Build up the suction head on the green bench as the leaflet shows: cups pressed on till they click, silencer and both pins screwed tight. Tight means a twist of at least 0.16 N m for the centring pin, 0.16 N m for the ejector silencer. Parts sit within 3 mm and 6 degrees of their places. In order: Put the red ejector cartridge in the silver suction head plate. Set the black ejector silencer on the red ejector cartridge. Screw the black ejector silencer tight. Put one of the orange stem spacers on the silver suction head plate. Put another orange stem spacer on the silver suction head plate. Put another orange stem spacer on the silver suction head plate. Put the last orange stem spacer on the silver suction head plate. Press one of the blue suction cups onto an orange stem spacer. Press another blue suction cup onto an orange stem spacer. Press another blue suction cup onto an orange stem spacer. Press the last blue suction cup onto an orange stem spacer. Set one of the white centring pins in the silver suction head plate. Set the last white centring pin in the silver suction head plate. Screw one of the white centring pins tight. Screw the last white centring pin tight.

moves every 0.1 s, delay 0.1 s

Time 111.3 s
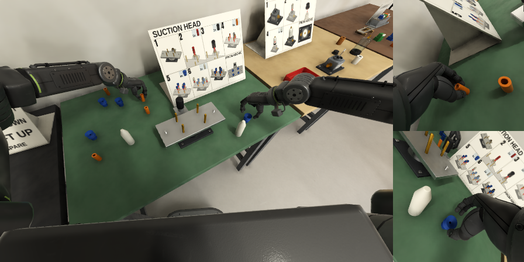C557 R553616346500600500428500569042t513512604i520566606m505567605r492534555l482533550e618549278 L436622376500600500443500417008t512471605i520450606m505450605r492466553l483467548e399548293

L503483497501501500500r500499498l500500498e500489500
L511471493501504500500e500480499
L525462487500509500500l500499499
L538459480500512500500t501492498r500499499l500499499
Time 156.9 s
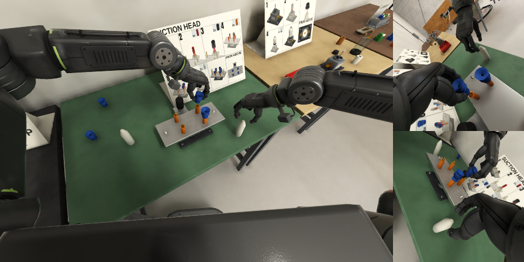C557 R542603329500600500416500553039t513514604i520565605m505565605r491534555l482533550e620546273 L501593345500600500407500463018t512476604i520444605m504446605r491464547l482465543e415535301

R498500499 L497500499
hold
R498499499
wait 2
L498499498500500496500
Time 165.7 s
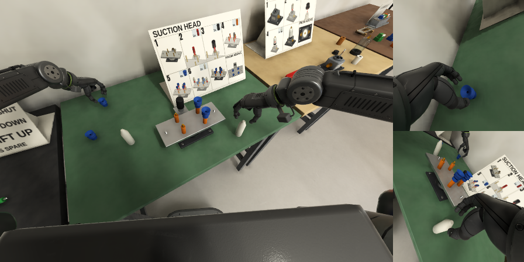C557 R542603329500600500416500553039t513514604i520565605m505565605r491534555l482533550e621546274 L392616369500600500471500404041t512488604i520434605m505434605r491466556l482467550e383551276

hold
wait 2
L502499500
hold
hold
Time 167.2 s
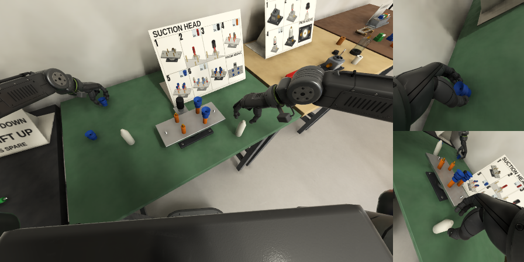C557 R542603329500600500416500553039t513514604i520565605m505565605r491534555l482533550e621546274 L393622369500600500471500404029t512482605i520440605m505440605r491466556l482467550e384554277

Lt500496500i500505500m500505500
Lt500500499i500505500m500505500
Lt500497499i500501499m500501499
Lt501489498i499503499m500503499r500500498l501500499
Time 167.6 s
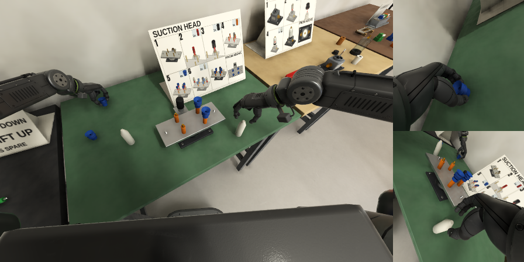C557 R542603329500600500416500553039t513514604i520565605m505565605r491534555l482533550e621546274 L393623369500600500471500404024t512482604i520445605m505445606r491466556l482467550e384555277

Lt502481495i499505498m500505497l501500498
Lt502481495i499508498m499508497r500500497
Li499509497m499510496l501500498
L502494498t501485496r500500498l501500498
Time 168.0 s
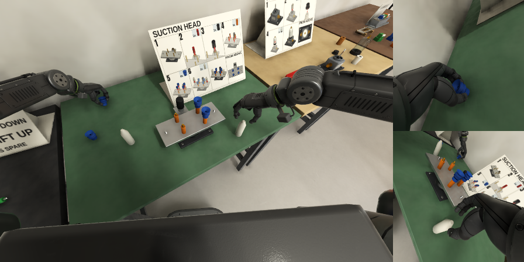C557 R542603329500600500416500553039t513514604i520565605m505565605r491534555l482533550e621546274 L393623369500600500471500404019t513477604i520445605m505445605r491466553l483467548e384555277

L505485497501501500500r500500498
L515477493501504500500m500508497r500500498l500500498
Re499499501 L530473487500508500500e494482491
L544473481500511500500t501484495i499508498r500500498l500500498
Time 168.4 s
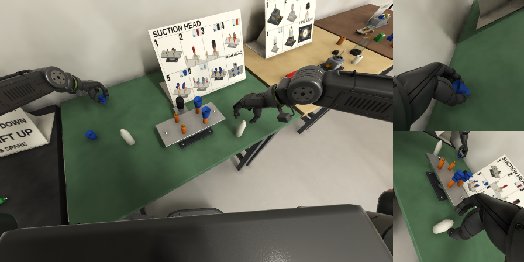C557 R542603329500600500416500553039t513514604i520565605m505565605r491534555l482533550e621546274 L396618368500600501469501405019t513477604i520446605m505445605r492466551l483467546e383553276

L553474477499512500500
L557475475499513500500
L559477475499514500500i498508498r500499498l500499499
L559478475500514500500e501486500
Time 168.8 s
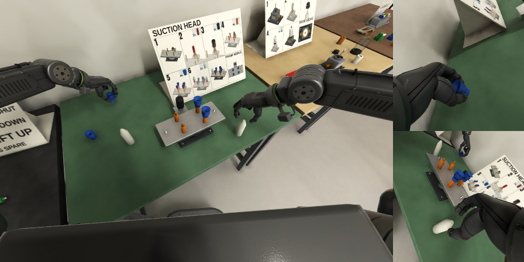C557 R542602329500600500415500553039t513514604i520565605m505565605r491534555l482533550e621545274 L413609361500600500456500410019t513477604i521446605m505445605r492466549l482467544e381546272

L559479475500514500500
L560479474500514499500
L561480474499514499500
L561480474499513499500e509487511
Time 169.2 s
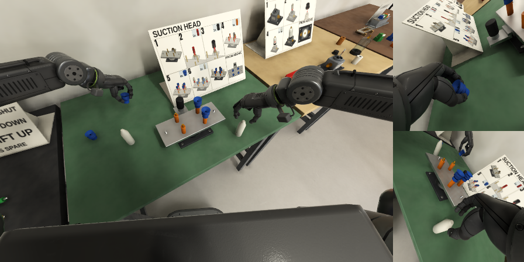C557 R542603329500600500416500553039t513514604i520565605m505565605r491534555l482533550e620545274 L436602352500600501440500420019t513477604i520445605m505445605r492466548l482466544e382541273

L560480475499513500500e512487515
L560481474500514500500e515485517
L560482474500514500500
L559484474500514499500
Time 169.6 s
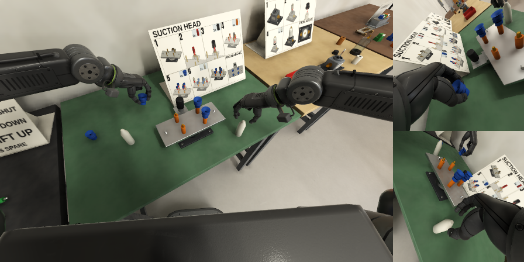C557 R542603329500600500416500553039t513514604i520565605m505565605r491534555l482533550e620545274 L453596345499600501430500429019t513477604i520445605m505445605r492466548l482466544e385538276

L558485475499513499500
L554486477499512499500
L547489480500510499500e523488520
L536494484500508499500
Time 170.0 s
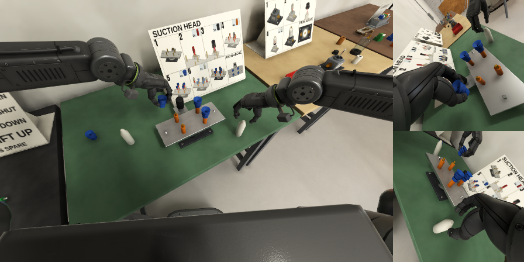C557 R542603329500600500416500553039t513514604i520565605m505565605r491534555l482533550e620545274 L475591336500600500419500441019t513477604i520445605m505445605r492466548l482466544e393532285

L524502489500506500500
L513506493
L505506496
L501503498
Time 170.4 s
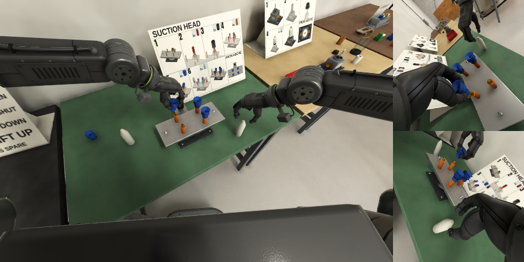C557 R542603329500600500416500553039t513514604i520565605m505565605r491534555l482533550e620545274 L481592334499600500416499445019t513477604i520445605m505445605r492466548l482466544e396531288

L500501499500500499500
hold
hold
hold
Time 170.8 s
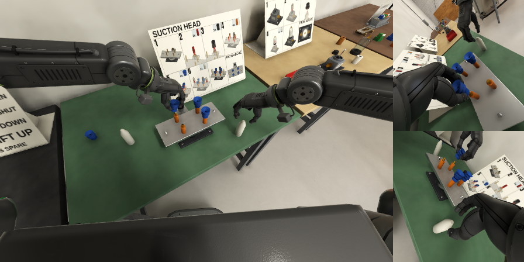C557 R542603329500600500416500553039t513514604i520565605m505565605r491534555l482533550e620545274 L481592334500600500416500445019t513477604i520445605m505445605r492466548l482466544e397532288

hold
hold
L498500498
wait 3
Lt500485496r500499499l500499499
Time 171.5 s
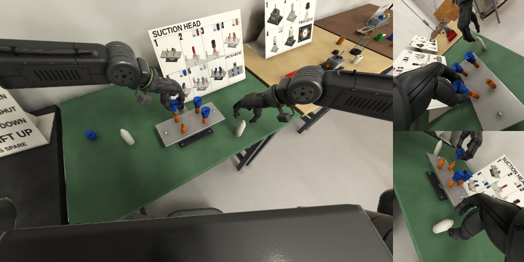C557 R542603329500600500416500553039t513514604i520565605m505565605r491534555l482533550e620545274 L481592334500600500416500445019t513477604i520445605m505445605r492466548l482466544e396532288

hold
hold
L499500499503500497500
L499500498507500491500
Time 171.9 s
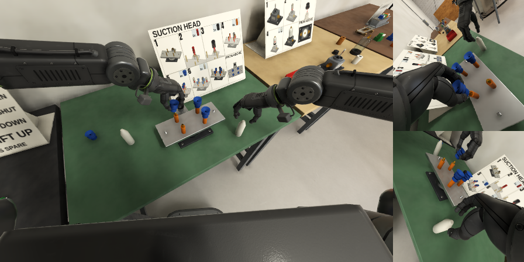C557 R542603329500600500416500553039t513514604i520565605m505565605r491534555l482533550e620545274 L481592334500600500416500445019t511478604i520446605m505445605r492465547l482465543e396532287

L498501496511500485500
L497501495513500482500
L497502495511500484500
L498504497t502484496r500499500
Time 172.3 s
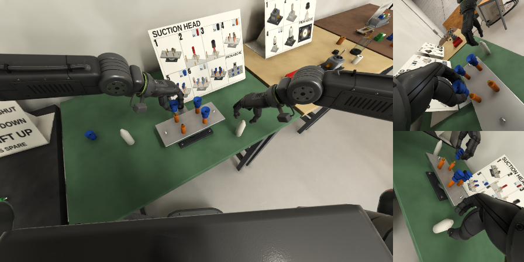C557 R542603329500600500415500553039t513514604i520565605m505565605r491534555l482533550e620545274 L481593333514598511418517446019t511478604i520446605m505445605r492465547l482465543e391537283

L500506498
L501507499
L501506499
L500506499
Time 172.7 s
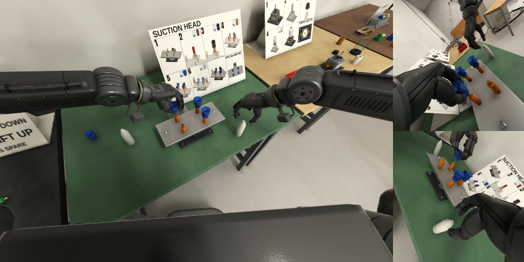C557 R542603329500600500416500553039t513514604i520565605m505565605r491534555l482533550e620545274 L481595333522596516419527448019t511477604i520446605m505445605r492464547l482465543e388542281

L499507499
L499507499
L500507499t503484495
L500507499
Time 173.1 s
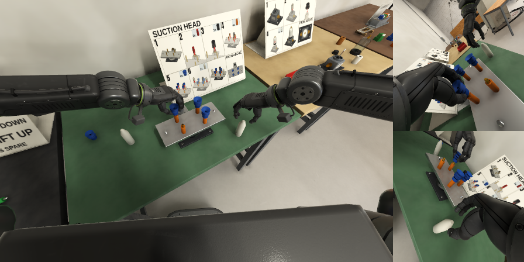C557 R542603329500600500416500553039t513514604i520565605m505565605r491534555l482533550e620545274 L481597333522596516419527447019t511477604i520446605m505445605r492464547l482465543e388543282

L500507499
L499506499
L499505498
L499505498
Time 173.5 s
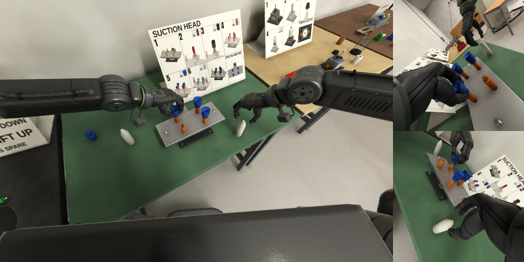C557 R542603329500600500416500553039t513514604i520565605m505565605r491534555l482533550e620545274 L481599333522596516419527448019t512477604i520446605m505445605r492464547l482465543e388544282

hold
hold
hold
L500500499
L500498499t501490498i499507498m500507498
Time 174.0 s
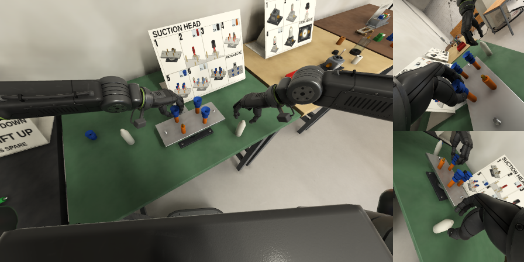C557 R542603329500600500416500553039t513514604i520565605m505565605r491534555l482533550e620545274 L481600333522596516419527448019t512476604i520445605m505444605r492464547l482465543e388545282

L500497499t500496499i500502499m500503499
L500497499t500500499i500499500m500499500
L499496499t500501500i500498500e502495501
L499494499t500501500i500498500m500498500e501493500
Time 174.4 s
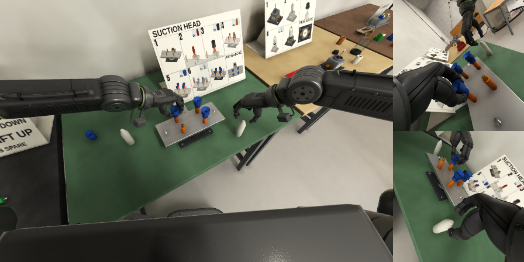C557 R542603329500600500416500553039t513514604i520565605m505565605r491534555l482533550e620545274 L481599333522596516419527447023t512479604i520444605m505443605r492464547l482465543e388544282

L500485498t500501500i500498500m500497500e501488499
L497477498t500504500i500494500m500494500r500501501l500500501
L482477497499498501500t500506500i500493500m500494500r500501504l501502502
L464484495498497502500t501503500i500497500m500498500r500501503l500501504
